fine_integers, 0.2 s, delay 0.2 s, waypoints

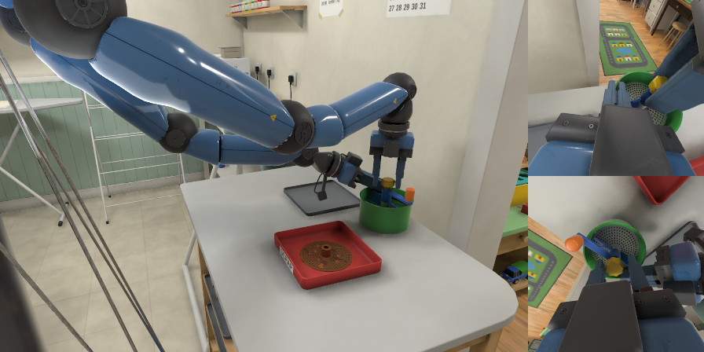R 706 -226 118, 0 0 -100, -58 81 0, 42. L 744 -178 83, 74 -53 -42, -58 -81 0, 5. Base. Camera -9 -698 476, 54 75 -39, 81 -59 -2
70631,-22570,11805,9614,-29902,36,4207,74383,-17770,8305,22907,-7349,14552,516,0,0,0

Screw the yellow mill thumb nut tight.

70665,-22599,11808,21569,-22847,45,4206,74548,-17821,8298,22959,-7316,14627,0,8,-30,-3
